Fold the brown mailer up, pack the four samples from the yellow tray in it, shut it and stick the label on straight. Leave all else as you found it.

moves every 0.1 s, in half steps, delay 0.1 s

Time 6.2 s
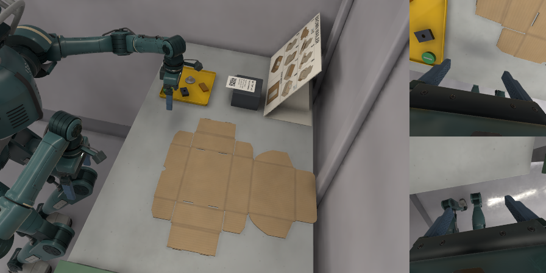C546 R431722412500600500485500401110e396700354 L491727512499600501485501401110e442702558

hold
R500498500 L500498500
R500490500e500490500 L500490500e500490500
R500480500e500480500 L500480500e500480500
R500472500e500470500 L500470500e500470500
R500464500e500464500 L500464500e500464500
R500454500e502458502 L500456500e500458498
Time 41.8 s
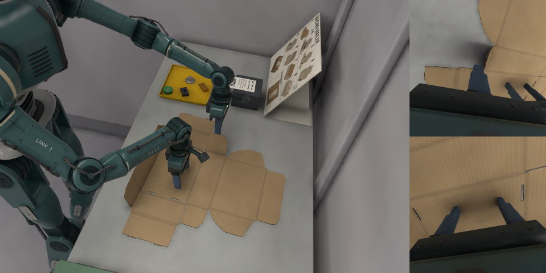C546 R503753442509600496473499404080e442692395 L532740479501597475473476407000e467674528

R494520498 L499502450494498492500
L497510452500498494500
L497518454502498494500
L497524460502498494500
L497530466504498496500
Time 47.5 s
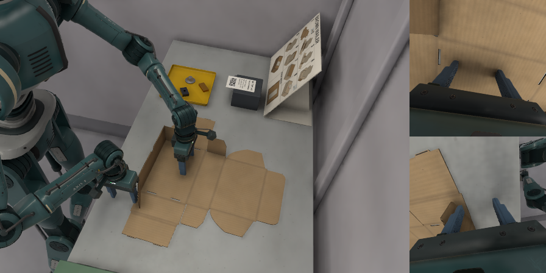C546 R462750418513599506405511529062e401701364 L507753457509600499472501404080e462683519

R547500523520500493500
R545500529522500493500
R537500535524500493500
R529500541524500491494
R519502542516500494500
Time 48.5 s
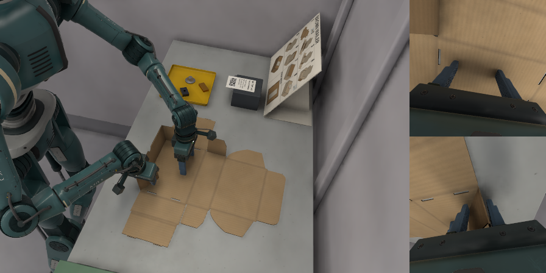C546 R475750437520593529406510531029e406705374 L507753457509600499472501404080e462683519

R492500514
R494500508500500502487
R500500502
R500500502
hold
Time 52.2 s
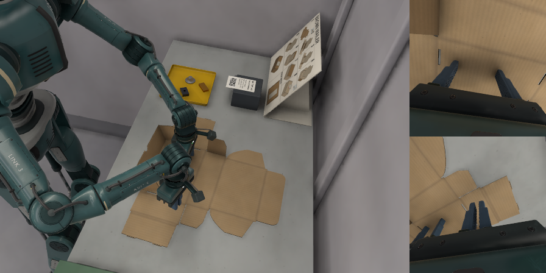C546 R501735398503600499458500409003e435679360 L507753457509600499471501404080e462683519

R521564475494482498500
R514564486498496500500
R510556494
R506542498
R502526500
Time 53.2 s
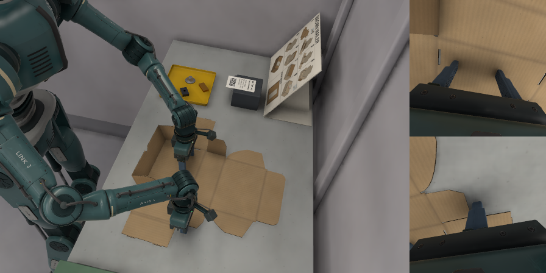C546 R506754392504600495472496404000e436683366 L507753457509600498471501404080e462683519

hold
R504506508
R506506516
R509506522
R509504522
R506498518
R504490512
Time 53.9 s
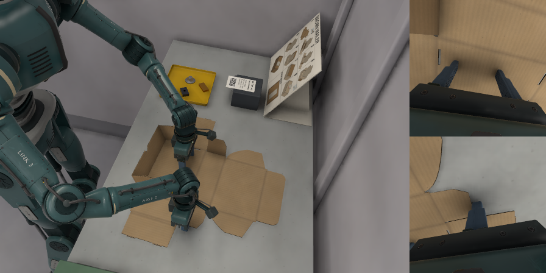C546 R507754395504600494472495404000e438684368 L507753457509600498471501404080e462683519

R506478514506500498500
R506468518512500496500
R509462526518498496500
R511460532524500493500
R517462542528500489500e490496484
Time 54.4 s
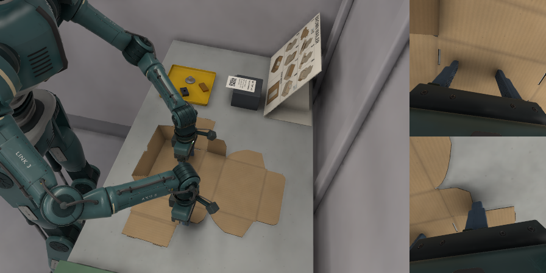C546 R507746397506600502472503404000e436682364 L507753457509600499472501404080e462683519

R521470547530500487500e492500490
R523480555528500487500e496506502
R525494557522500489500
R529508557512502490500
R529514551502502492500
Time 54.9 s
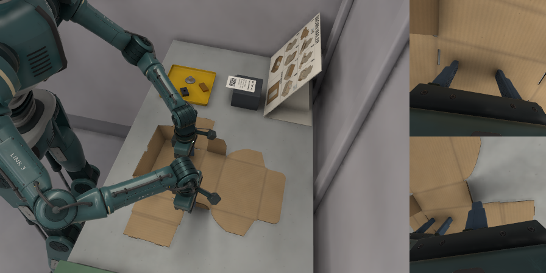C546 R512739409516596523473527407000e436683366 L508753457509600498472501404080e462683519

R523510543496502494500
R521516539496502496500
R521524535496502496500
R519530530494502496500
R513534524492502498500
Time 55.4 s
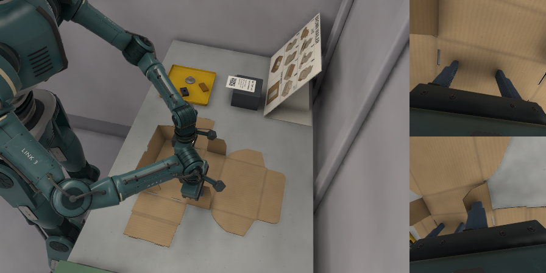C546 R518744421521596519473525407000e441685375 L508753457509600499472501404080e462683519

R509536520492500502500
R506532514492500504500
R504526510492500502500
hold
hold
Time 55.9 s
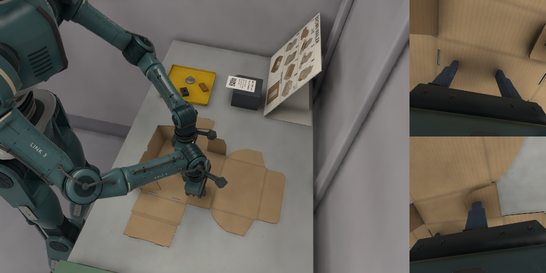C546 R520751425520597512472517405000e444686382 L508753457509600499472501404080e462683519

R502504500
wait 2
R500500498
R500484494
R498464486
R493448476498500502500
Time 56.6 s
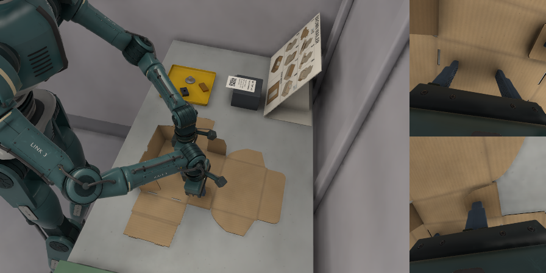C546 R519749424520597512472517405000e443685380 L508753457509600499472501404080e462683519

R487440468496500506514
R483440454496498508500
R483450446492498508531
R503470464484500510500
R524486487478500513500
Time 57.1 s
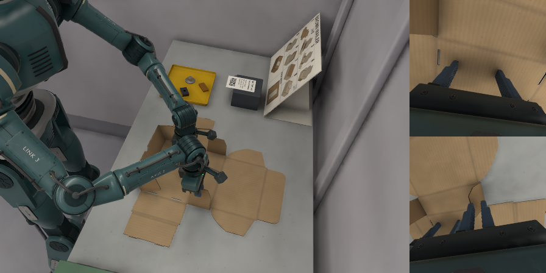C546 R515734413515599506472510405024e444680372 L508753457509600499472501404080e462683519

R520498499484500508500
R508502500492500504500
R502502498
R502502500500500500500
hold
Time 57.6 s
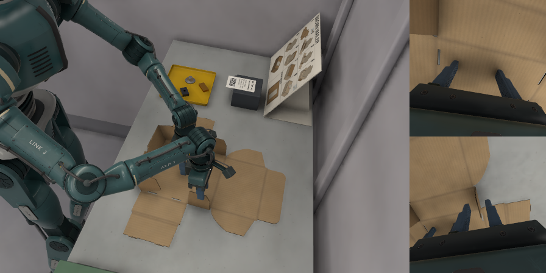C546 R518732413510599497472500404032e448677377 L508753457509600498472501404080e462683519

R502504498
R506516498
R508528500500498500495
R506534502e502502508
R506534498500500500493
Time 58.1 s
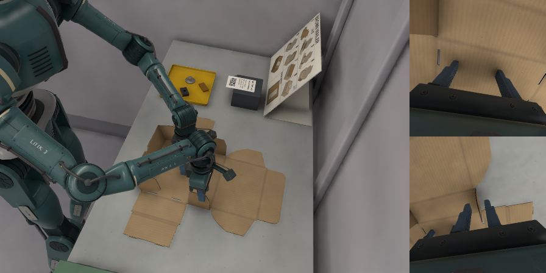C546 R519737412510599497473500404027e448678378 L508753457509600499472501404080e462683519

R508534498
R508532500
R506520500500498500500
hold
hold
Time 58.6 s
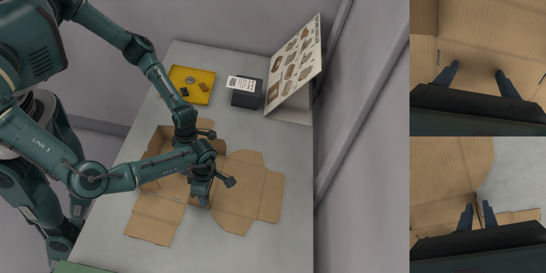C546 R521743412510599497473500404022e448679381 L508753457509600499472501404080e462683519

R500502500500500500493
hold
R502502498500500500493
hold
R502502500500500502497
hold
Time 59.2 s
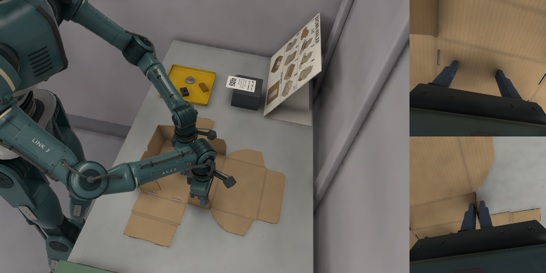C546 R520743412510599497473500404006e448679380 L508753457509600499472501404080e462683519

R502502500500500500497
hold
hold
R502502498500500500504
hold
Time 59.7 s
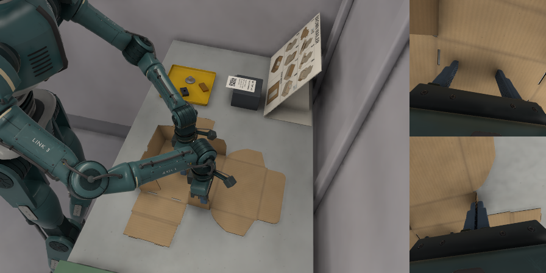C546 R520743412510599497473500404002e448679380 L508753457509600498472501404080e462683519

hold
hold
hold
R496498500 L498522500
R490492500 L498524500
R482486504500500500500 L498524502
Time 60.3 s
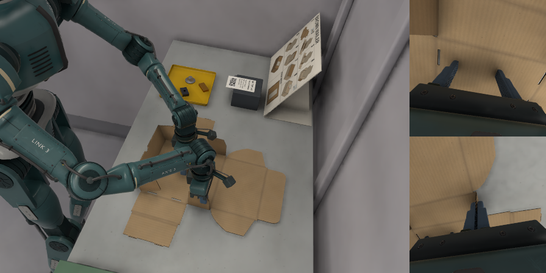C546 R520742412512599497473500404003e447679379 L508753457509600498472501404080e462683519

R476482507498500500500
R470480509498500500500
R464480513500500500500
R460484515500498500500
R458490517500498500500
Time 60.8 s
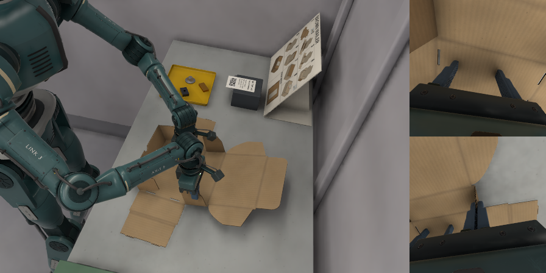C546 R512739414515599495472499404002e442682373 L507753457508600498470501405080e462683518

R456496519500498500500
R454504519500498500500
R452512519 L502524506
R454520519502496504500
R460526517500496502500e484510490
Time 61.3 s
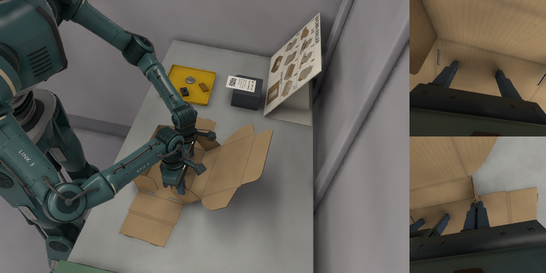C546 R501738417520598494472500404003e436685368 L507753456509600498470501405080e462683518

R464532515500498502500
R470534513
R476534509502498504500
R482534506
R488532506502498504500
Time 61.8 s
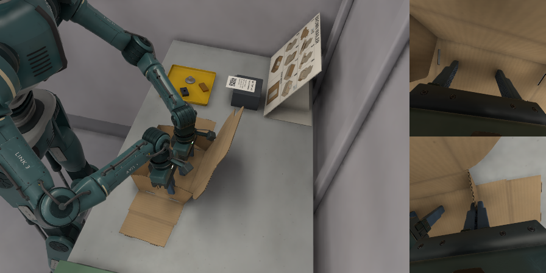C546 R495742419522597493472500404002e433687367 L507753456509600498470501405080e462683518

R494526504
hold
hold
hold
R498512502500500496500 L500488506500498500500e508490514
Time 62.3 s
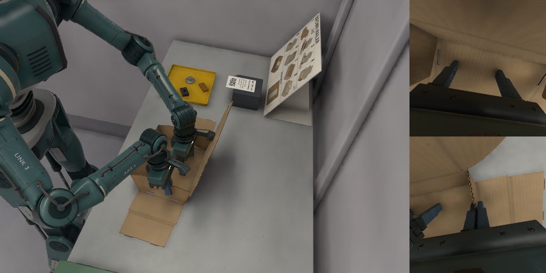C546 R494743420522597494473500404003e432687367 L507753456509600498470501405080e462683518

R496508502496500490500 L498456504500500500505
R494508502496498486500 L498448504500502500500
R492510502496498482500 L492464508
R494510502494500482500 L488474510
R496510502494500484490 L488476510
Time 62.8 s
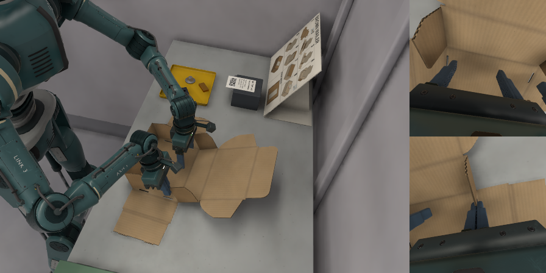C546 R492745420535593489473499404000e428689365 L505743458509600498469501405085e464680524

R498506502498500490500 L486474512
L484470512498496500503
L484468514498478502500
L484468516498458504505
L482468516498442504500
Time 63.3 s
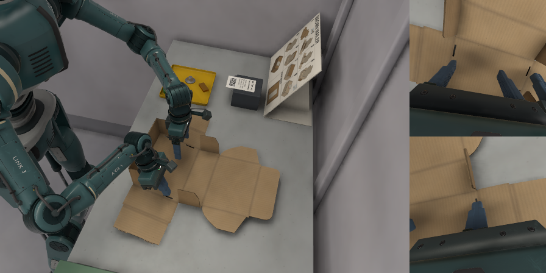C546 R492746420539591489473499404000e427690365 L501735462508600499486500401090e463679530

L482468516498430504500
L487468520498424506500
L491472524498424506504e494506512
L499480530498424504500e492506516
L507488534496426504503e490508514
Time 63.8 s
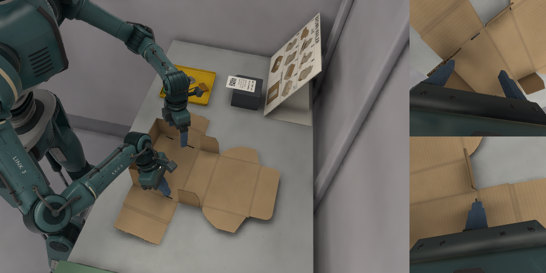C546 R492746420539591489473499404000e427690365 L498726468505600501553498415094e461682534

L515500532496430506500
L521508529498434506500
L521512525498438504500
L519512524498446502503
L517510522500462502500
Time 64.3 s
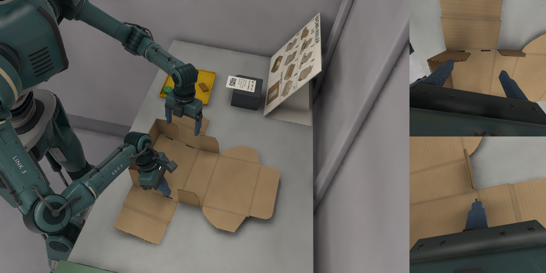C546 R492746420539591489473499404000e427690365 L503728476500600500592500461100e458685535

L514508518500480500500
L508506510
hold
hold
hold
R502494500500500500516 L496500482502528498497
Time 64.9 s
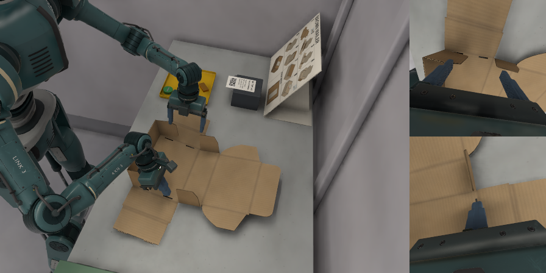C546 R492746420539591489473499404000e427690365 L505729479500600500595500470100e457685536

R504488500500500500534 L491502466502556498504
R508486496 L487504456502572496500
R512488496500500502500 L483508452504584494496e518484482
R516494494502500510500 L485518448504594494500
R522500491504500518500 L489532452504600494496
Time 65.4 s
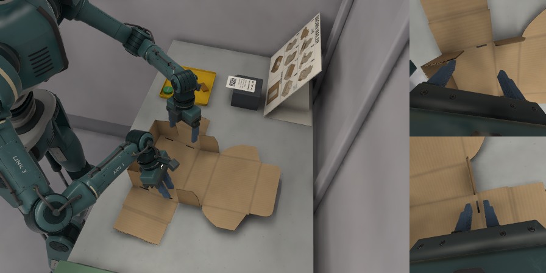C546 R494743419537592489473499404034e429689365 L502730468504600501560499420090e461682531

R528502489509502524500 L495546462504602494500
R530504489511502530500 L499554472504598494496
R532504487511500532500 L501554480502580496500
R534502487511500532493 L504552484502558498500
R534502487511502532500 L504546488500532498500
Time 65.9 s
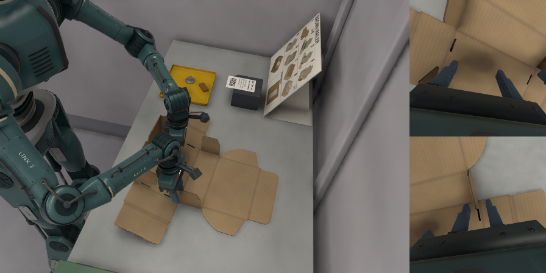C546 R502744416512599496472500404034e438685371 L501744460508600499479501402082e462682526

R532502487509502532500 L502540490
R528502489509500528495 L500532494
R522502491507500522500 L500526498500500500503e500502492
R512502494 L500524500
R504500498500502502493 L500522500500498500494
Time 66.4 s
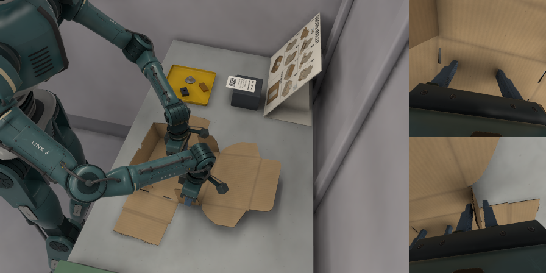C546 R509744413487599504471500404022e448679381 L501753458509600498470501405085e461684523

L500522500
R502502500500500500494
hold
R502502498500500500497 L498522500
hold
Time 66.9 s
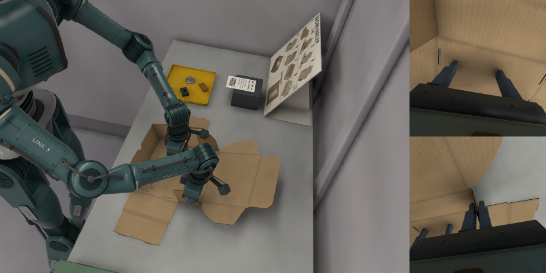C546 R509744414487599504471500404005e448679381 L502753458509600498470501405081e461684523

R502502494498500502497
hold
hold
R502502494498502500504
L498522502
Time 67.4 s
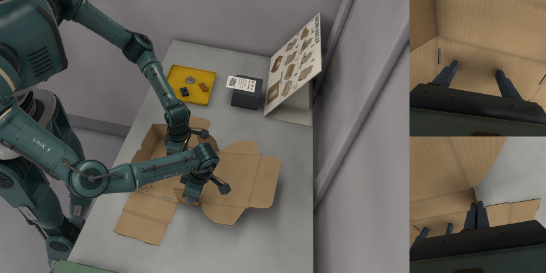C546 R509744414487599504471500404002e448679382 L502753458509600498470501405081e461684523

hold
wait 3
R498498494498502498500
R492494496496502494500
R486490498494500488500
R480488501494500486500e477506461
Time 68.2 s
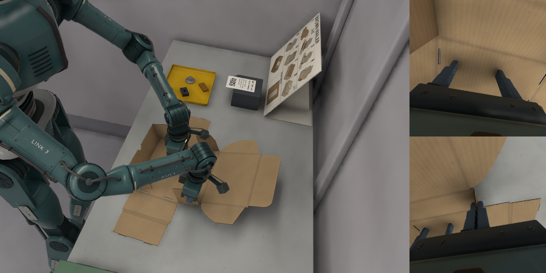C546 R508744414492600503471500404003e445681377 L502753458509600498470501405081e461684523

R474486505494500486500
R470486507494500484500
R466490509494500482500
R464496509493498480500
R464500511493498480500
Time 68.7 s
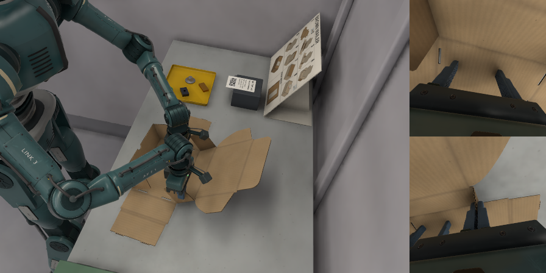C546 R502741415512599496470500405003e437684367 L501753457508600498469501405080e461684523

R462506513492500484500
R464512513492500484500
R466518513494498486500
R468522511496498488500
R470526511496498490500
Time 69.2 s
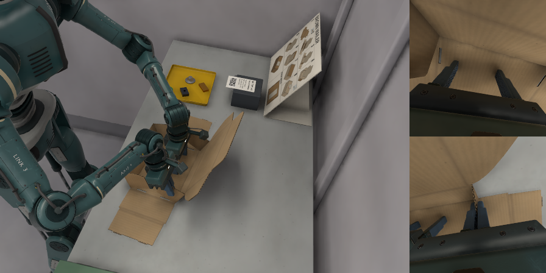C546 R494742418533594490470500405003e429688364 L501753457509600498470501405080e461684523

R474528509496498492500
R480528507498500494500
R484526504500500498500
R488524502500500500500
R494520502502500502500
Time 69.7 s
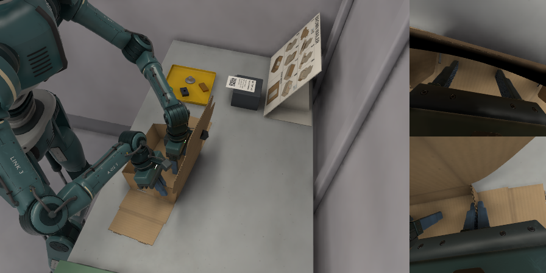C546 R490744419543589486471499404003e426690363 L501753457509600498470501405080e461684523

R496518500
hold
hold
R498510500502500504490 L500486502500502500500
R498506500 L498456502500508500505
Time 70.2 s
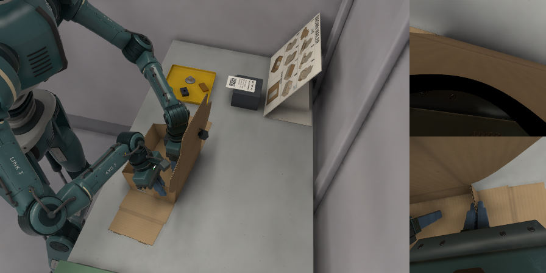C546 R490745419543589486471500404003e426690363 L501752458509600499469501405080e461684523

L496448500
L490464506
L488476510
L488476512
L486474512
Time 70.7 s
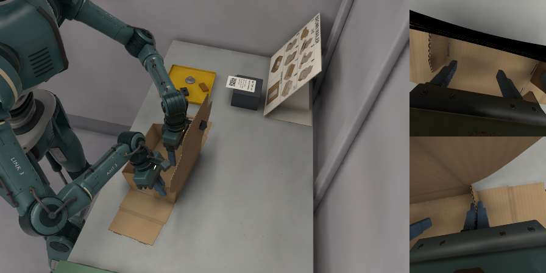C546 R490745419542590487471500404002e426690363 L498742460509600498466501406085e462681529

L486472514500496500503
L486470514500480502500
L484468514498458504503e498496514
L482466514498440504500
L484466518498430506500
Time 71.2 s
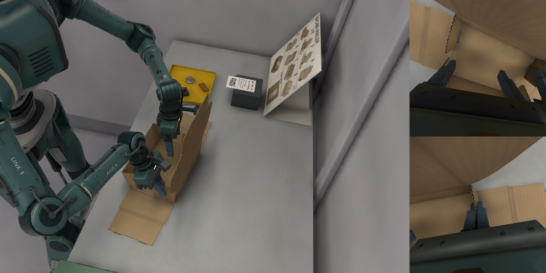C546 R490745419542590487471500404002e426690363 L494733463508600499494499400090e462680534

L487468522498424506500
L491472524498422506505
L499480528498426506500
L509488534498426504500e490508516
L517500534498430504500e490508516
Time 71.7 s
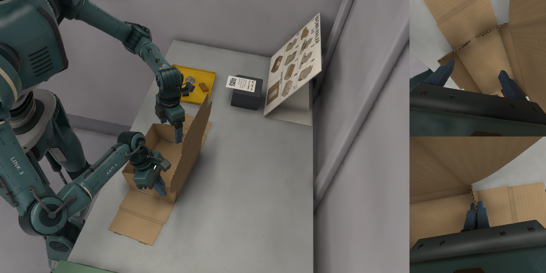C546 R490745419543590487471500404002e426690363 L493726471503600501562499421095e459684537

L521508529498432504504e488510510
L521512525498438504500
L521512523498446504500
L519510520498464502500
L514508516500482500500
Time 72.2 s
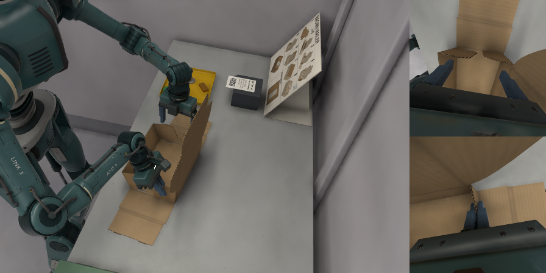C546 R490745419542590487471500404002e426690363 L498728478500600500593500463099e456686538

L508506510
L502502504500498500504
L500500500500500500500
L502500500500502500497
hold
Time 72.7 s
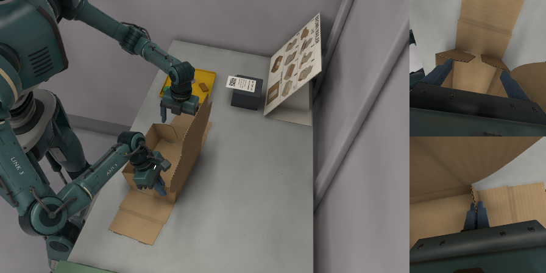C546 R490745419543590487471500404002e426690363 L499729479500600500594500466100e456686539

L500500500500500500500
hold
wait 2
L502516496
L504528494
L504524496
